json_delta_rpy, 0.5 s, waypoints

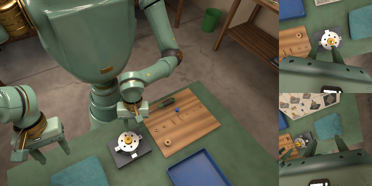R 438 -276 295, 30 -2 -95, -9 -100 0, 59. L 428 -10 181, 28 -13 -95, -43 -90 -1, 43. Base. Camera 683 -125 820, -50 27 -82, 48 88 0

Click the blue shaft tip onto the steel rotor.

{"right": {"position": {"x": -0.3, "y": 0.7, "z": 0.3}, "rotation": {"roll": -0.1, "pitch": 0.0, "yaw": 0.0}}, "left": {"position": {"x": -30.9, "y": 186.2, "z": -46.9}, "rotation": {"roll": 0.5, "pitch": 1.1, "yaw": 15.2}, "grip": 0.36}}
